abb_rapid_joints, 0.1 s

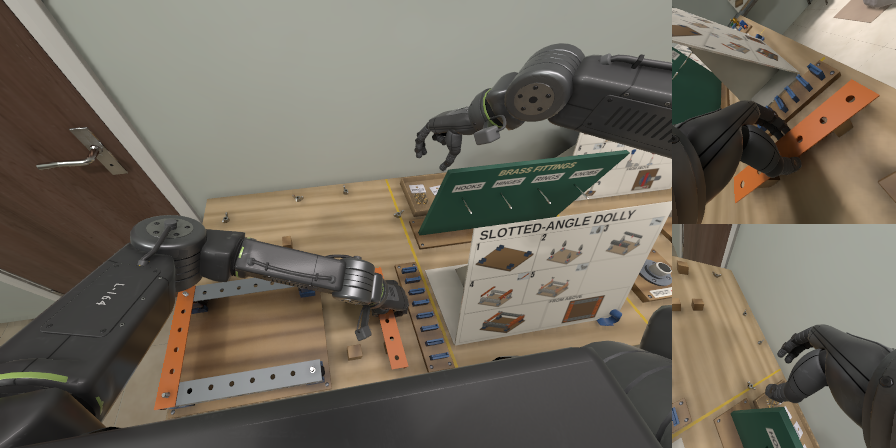R joints 123 72 -120 118 90 -51 16, 491 -263 310, 0 0 -100, 86 50 0, 40, tips 12 13 104, 20 66 106, 5 66 105, -8 34 55, -18 32 50. L joints 65 5 -109 104 48 -46 23, 280 -154 45, 0 7 -100, 0 100 7, 32, tips 13 -17 105, 20 -61 106, 5 -62 105, -8 -33 50, -18 -33 45. Torso joints 785. Base. Head -9 54. Camera 125 -13 645, 57 -9 -81, -15 -99 0
T_ROB_R: MoveAbsJ [123.5,72.5,-120.2,117.6,89.9,-51.1,15.5], vmax, fine, tool0;
T_ROB_R: g_MoveTo 40.0;
T_ROB_R: Set_thumb [12.3,13.1,104.5];
T_ROB_R: Set_index [19.8,65.6,105.8];
T_ROB_R: Set_middle [4.8,65.9,105.4];
T_ROB_R: Set_ring [-8.3,33.8,55.5];
T_ROB_R: Set_little [-18.0,32.5,49.9];
T_ROB_L: MoveAbsJ [65.2,4.8,-109.0,103.7,47.5,-45.9,22.8], vmax, fine, tool0;
T_ROB_L: g_MoveTo 31.8;
T_ROB_L: Set_thumb [12.6,-17.1,104.5];
T_ROB_L: Set_index [19.8,-61.4,105.8];
T_ROB_L: Set_middle [5.3,-61.5,105.4];
T_ROB_L: Set_ring [-8.2,-33.4,50.5];
T_ROB_L: Set_little [-17.8,-33.1,45.3];
Set_torso [784.7];
Set_base [0.0,0.0,0.0];
Set_head [-8.6,54.4];

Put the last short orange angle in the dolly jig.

T_ROB_R: g_MoveTo 40.6;
T_ROB_R: Set_thumb [12.2,13.1,104.5];
T_ROB_R: Set_index [19.8,65.7,105.8];
T_ROB_R: Set_little [-17.3,32.7,50.4];
T_ROB_L: MoveAbsJ [65.4,4.8,-108.8,104.0,47.7,-46.2,22.9], vmax, fine, tool0;
T_ROB_L: g_MoveTo 16.2;
T_ROB_L: Set_thumb [14.6,-42.1,97.0];
T_ROB_L: Set_index [18.8,-48.3,102.2];
T_ROB_L: Set_middle [5.3,-49.5,101.4];
T_ROB_L: Set_ring [-8.2,-34.4,48.5];
T_ROB_L: Set_little [-17.7,-33.9,44.3];
Set_base [0.0,0.1,0.0];
